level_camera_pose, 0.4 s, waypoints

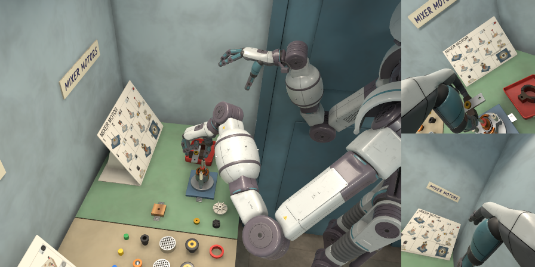R 150 733 1277, -57 81 10, -74 -57 36, 119, tips 21 -14 152, 30 130 154, 6 130 154. L -7 968 1061, -1 100 1, 99 1 -15, 34, tips 22 -20 153, 22 -93 154, 9 -55 79. Base. Camera 1156, 1 63 77, 100 -1 0
R538683569443581510426443536119t500500500i500500500m500500500 L498742515499600501599501485034t500500500i500500500m500500500 B500500500

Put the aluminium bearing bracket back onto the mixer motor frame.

R538683569442581512426442535119 L506746515500600500599500485018t501487499i501512498
